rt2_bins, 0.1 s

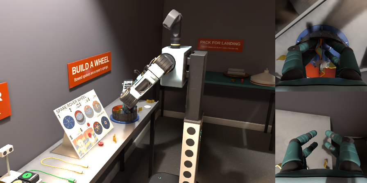R 455 -339 166, 65 -17 -74, 0 -97 23, 20, tips 19 -18 131, 19 18 131, -19 18 131, -19 -18 131. L 359 23 66, -3 -5 -100, 50 86 -5, 22, tips 18 18 131, 19 -20 131, -19 -19 131, -19 18 131. Base. Camera -266 1591 762, 32 -90 -30, -94 -34 2

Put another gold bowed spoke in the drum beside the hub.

0 128 128 128 128 128 128 210 128 128 128 128 128 128 128 128 128 128 128 128 128 128 131 128 128 128 211 128 128 128 128 129 128 128 128 128 128 128 128 128 128 128
